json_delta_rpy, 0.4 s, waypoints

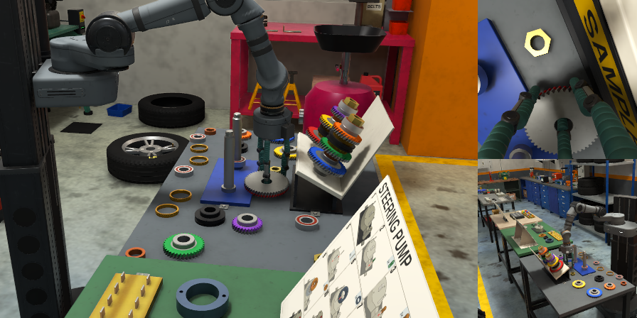R 571 -136 -11, 5 10 -99, 100 -1 5, 56. Base. Camera 216 -1430 583, 18 91 -38, 98 -19 2

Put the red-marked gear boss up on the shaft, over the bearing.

{"arm": {"position": {"x": 0.4, "y": 0.0, "z": 34.4}, "rotation": {"roll": 12.6, "pitch": -7.3, "yaw": 0.2}, "grip": 0.31}, "base": {"forward": 0.0, "left": -0.2, "turn_left": 0.0}}
